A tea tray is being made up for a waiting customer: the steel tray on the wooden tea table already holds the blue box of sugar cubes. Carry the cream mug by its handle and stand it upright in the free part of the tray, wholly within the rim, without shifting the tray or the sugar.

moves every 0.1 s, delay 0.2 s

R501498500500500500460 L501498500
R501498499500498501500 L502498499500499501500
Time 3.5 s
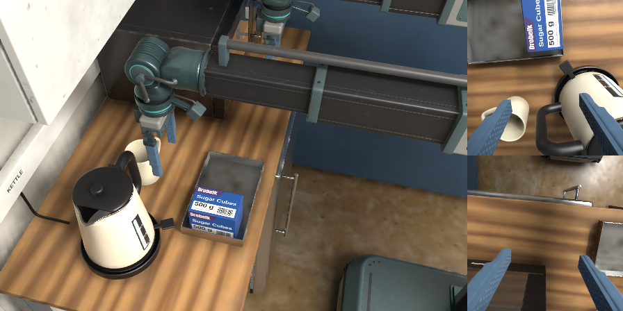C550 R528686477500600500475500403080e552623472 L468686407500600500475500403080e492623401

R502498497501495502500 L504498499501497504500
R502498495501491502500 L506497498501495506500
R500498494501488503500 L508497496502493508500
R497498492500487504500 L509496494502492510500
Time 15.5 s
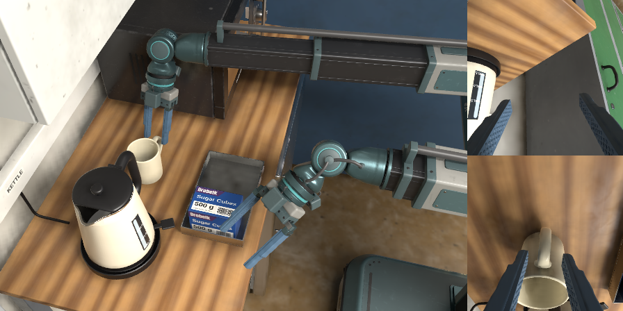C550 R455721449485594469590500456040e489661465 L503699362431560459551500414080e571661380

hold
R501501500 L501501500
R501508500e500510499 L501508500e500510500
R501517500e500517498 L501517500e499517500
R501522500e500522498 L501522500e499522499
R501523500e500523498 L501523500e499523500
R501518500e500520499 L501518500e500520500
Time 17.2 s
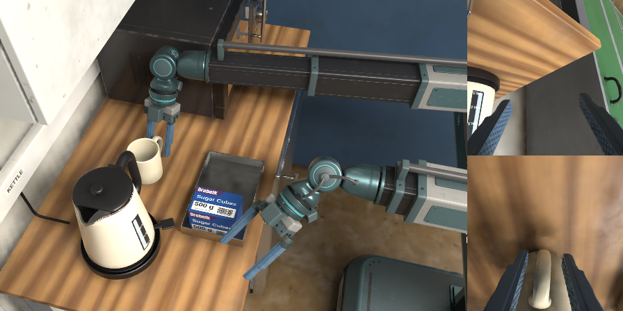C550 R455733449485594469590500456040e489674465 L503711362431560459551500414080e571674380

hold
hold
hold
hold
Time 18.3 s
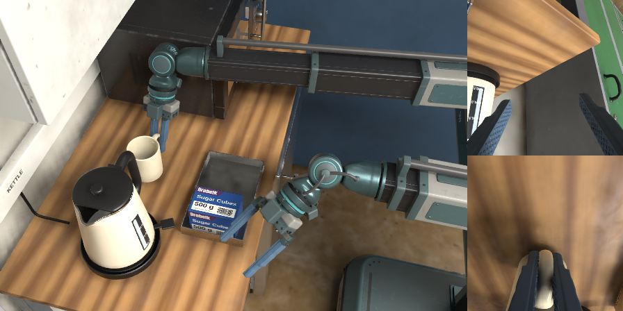C550 R455729449485594469590500456014e489670465 L503708362431560459551500414080e571670380

R501479500e500482500 L501481500e498482500
hold
L501497500
R501498500
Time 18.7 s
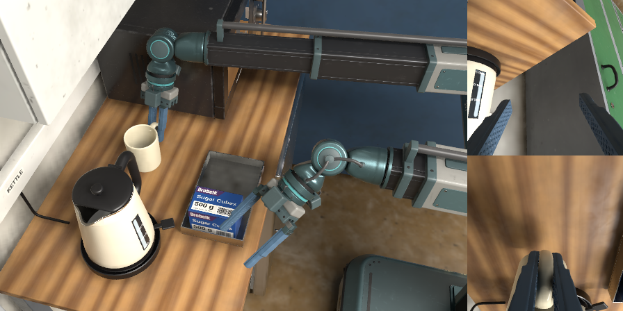C550 R455719449485594469590500456014e489660465 L503698362431560460551500414080e571660380

hold
hold
R509497498499502501500
R518497495499504501500
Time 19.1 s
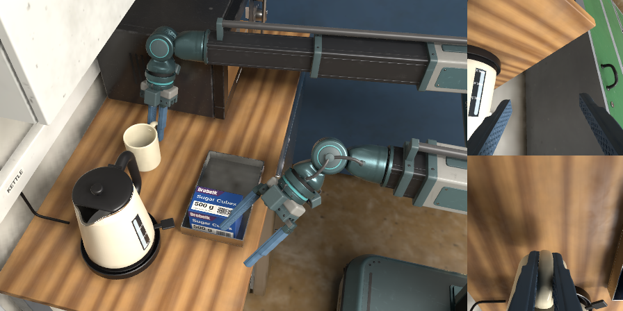C550 R455719449485594469590500456014e489660465 L503698362431560460551500414080e571660381

R529497491500505501500
R537497489500507500500
R544497487499508500500
R548497486499509500500
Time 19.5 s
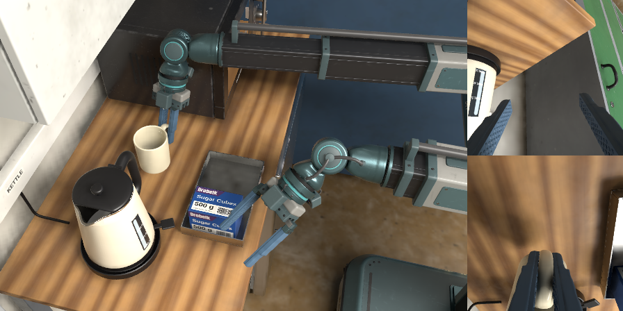C550 R464719446482594470587501451014e497660463 L503698362431560460551500414080e571660380

R549498485500509500500
R548498484500509500500
R548498484499509500500
R548497485499509500500
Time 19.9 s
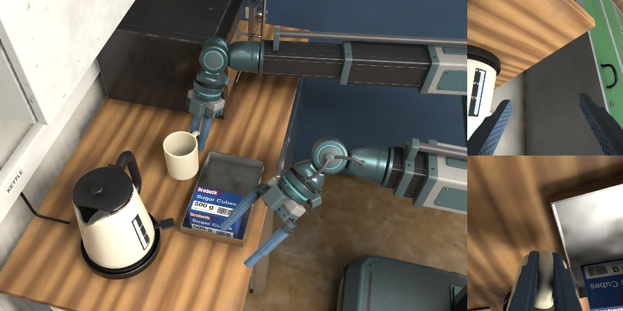C550 R483719440479594473579500439014e519660456 L503698362431560460551500414080e571660380

R543498487499508501500
R536498489500507501500
R526498492500505500500
R517498494499503500500
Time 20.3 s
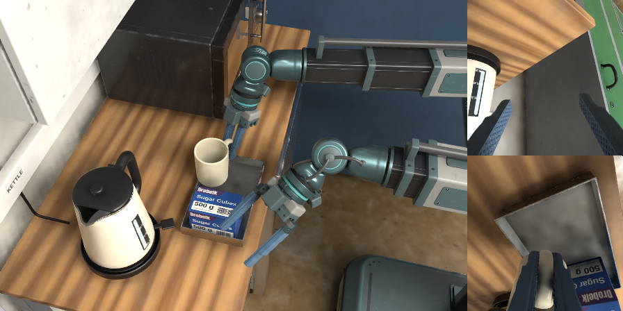C550 R502719434475594476571500430014e540660449 L503698362431560460551500414080e571660381

R509498497
hold
hold
hold
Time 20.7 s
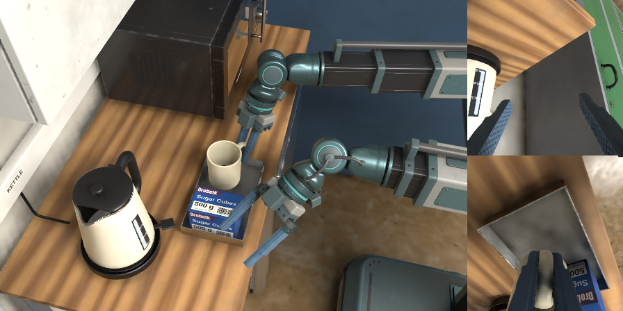C550 R508719432475594476568500427014e549660446 L503698362431560460551500414080e571660381

hold
hold
R502498500
R503498499
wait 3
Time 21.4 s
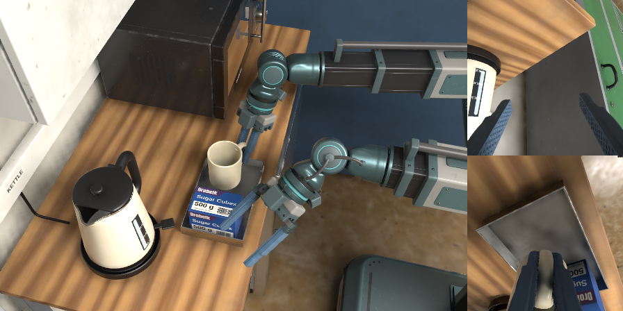C550 R509719432475594476568500427014e549660446 L503698362431560460551500414080e571660381

R501500500 L501501500
R501507500e501509500 L501507500e500509500
R501515500e501517500 L501516500e500517499
R501522500e500522499 L501522500e500522499
R501524500e500523499 L501524499e500523499
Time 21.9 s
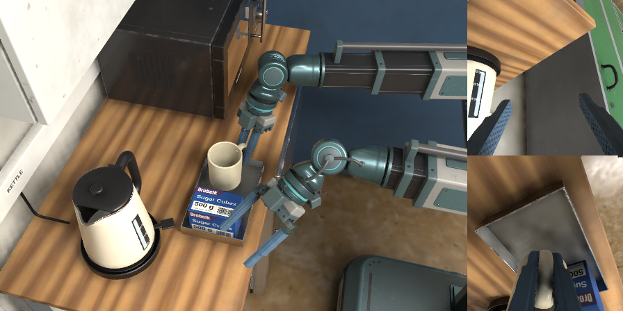C550 R509720432475594476568500427014e549661446 L503699362431560460551500414080e571661381

R501521500e501523500 L502521499e501523500
R501514500e502517501 L502514500e501517500
Re502508500 L502506501e501508500
Le500501500
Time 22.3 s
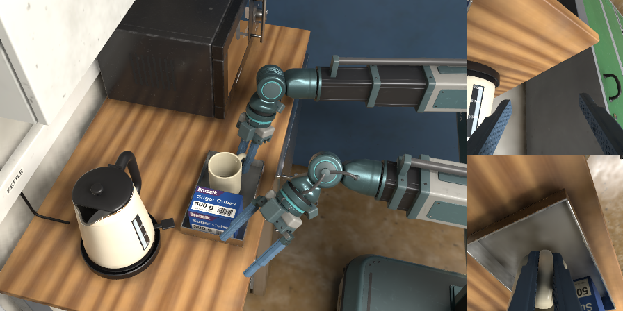C550 R509730432475594477568500427014e549671446 L503709361431560460551500414080e571671380

R501499500
hold
hold
R501499500501500500520
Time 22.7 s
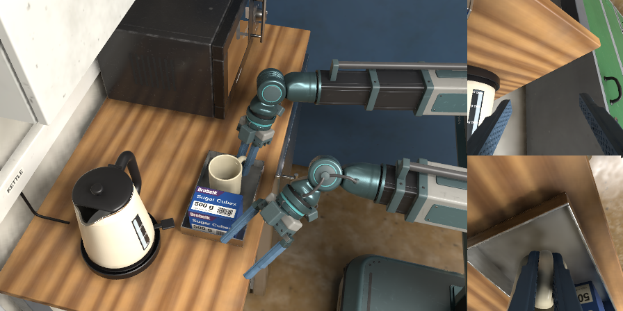C550 R509732432474594476568500427014e549673446 L503711362431560460551500414080e571673380

hold
hold
hold
R501499500
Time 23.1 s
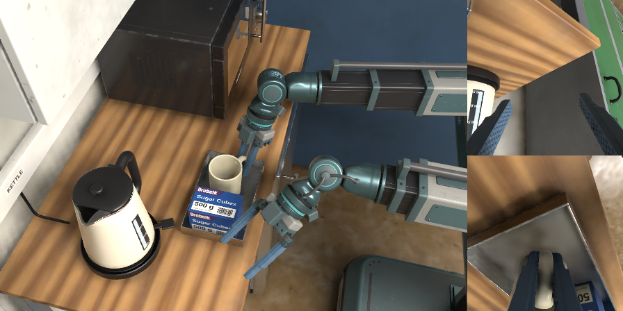C550 R509732432474594476568500427020e550673446 L503711362431560460551500414080e571673381

hold
R502498501
R505495503497501503500
R508492507495501506511
R513490511494500508500 L501498500
